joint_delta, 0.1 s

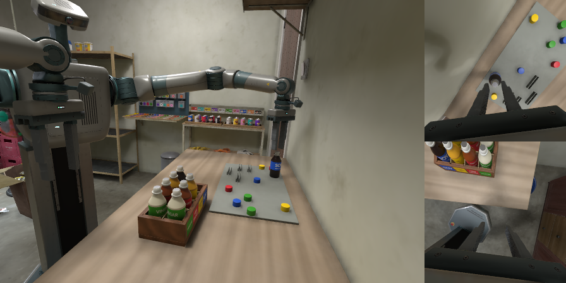R joints 105 40 -92 137 -77 87 -108, 410 -154 979, 0 0 -100, 40 -92 0, 60. L joints 109 50 -121 56 -71 83 -20, 699 570 951, 0 0 -100, -37 -93 0, 35. Torso joints 646. Base. Camera 978 -325 1180, -56 79 -24, 81 59 4

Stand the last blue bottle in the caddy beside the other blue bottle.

L490500501500499490500500 B500500500
